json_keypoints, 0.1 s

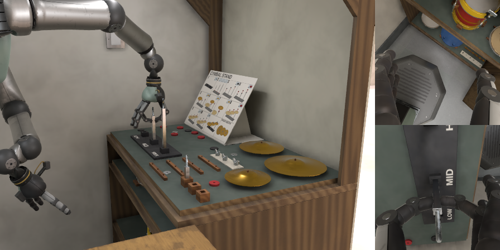R 635 -13 918, -5 0 -100, -99 16 5, 6, tips 0 -14 128, 23 78 145, 0 10 130, -23 78 145. L 208 -80 700, 53 15 -83, 37 -93 6, 126, tips 0 76 145, 23 -74 147, 0 -74 147, -23 -74 147. Base. Camera -20 -1272 1254, 53 81 -24, 84 -55 -1
{"right": {"points": [640.9, -13.0, 1037.5, 647.6, -15.6, 917.0, 621.8, -11.4, 918.4], "thumb": [0.0, -13.7, 128.4], "index": [23.0, 78.1, 145.1], "middle": [0.0, 10.2, 130.3], "ring": [-23.0, 78.1, 145.1]}, "left": {"points": [144.1, -98.4, 799.3, 234.9, -147.9, 704.3, 181.5, -12.2, 694.9], "thumb": [0.0, 75.7, 144.9], "index": [23.0, -74.0, 146.6], "middle": [0.0, -74.0, 146.6], "ring": [-23.0, -74.0, 146.6]}, "base": [0.0, 0.0, 0.000]}

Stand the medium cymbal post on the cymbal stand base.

{"right": {"points": [640.7, -13.3, 1032.2, 644.3, -15.4, 911.8, 624.6, -12.1, 912.9], "thumb": [0.0, -7.7, 125.4], "index": [23.0, 78.0, 145.2], "middle": [0.0, -1.8, 122.7], "ring": [-23.0, 78.0, 145.2]}, "left": {"points": [144.0, -98.5, 799.3, 234.9, -148.0, 704.3, 181.5, -12.4, 694.9]}, "base": [0.1, -0.2, 0.000]}
